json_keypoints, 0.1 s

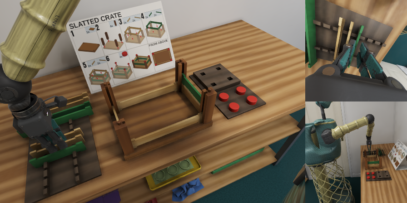R 667 234 891, 0 0 -100, -97 24 0, 16. Base. Camera 213 162 1361, 60 -37 -71, -60 -79 -9
{"arm": {"points": [667.2, 235.0, 1010.9, 684.4, 230.1, 890.9, 649.2, 238.6, 891.0]}, "base": [0.0, 0.0, 0.000]}

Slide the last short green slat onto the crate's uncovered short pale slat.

{"arm": {"points": [667.6, 236.4, 1004.7, 685.6, 231.6, 884.8, 650.6, 240.9, 884.6]}, "base": [0.1, 0.0, 0.000]}
